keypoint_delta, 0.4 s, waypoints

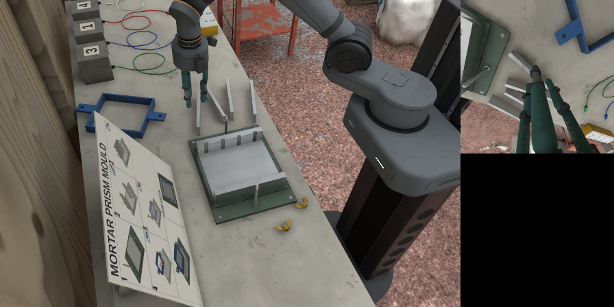R -102 812 906, 0 100 -1, -100 0 -4, 40. Base. Camera 894, 1 77 64, 100 -1 0

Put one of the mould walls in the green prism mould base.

R507551499501500502501500500
